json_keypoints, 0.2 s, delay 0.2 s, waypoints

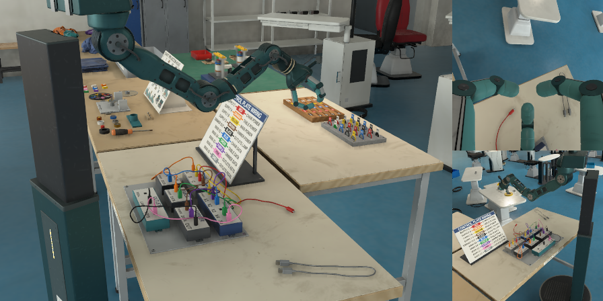R 699 -263 1209, 24 -65 -72, -93 -36 1, 27, tips 0 -22 136, 19 11 137, -19 11 137. Base. Camera -682 -1389 1744, 60 70 -37, 76 -65 0
{"arm": {"points": [670.3, -185.8, 1296.1, 721.4, -254.7, 1208.9, 677.1, -271.8, 1209.4], "thumb": [0.0, -21.9, 136.3], "index": [19.0, 11.0, 136.8], "middle": [-19.3, 11.1, 136.5]}, "base": [0.0, 0.0, 0.000]}

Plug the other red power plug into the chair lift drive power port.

{"arm": {"points": [670.2, -185.4, 1255.7, 721.8, -254.5, 1168.8, 676.7, -272.1, 1169.5], "thumb": [0.0, -21.8, 136.3], "index": [18.8, 11.1, 136.9], "middle": [-19.7, 11.1, 136.1]}}
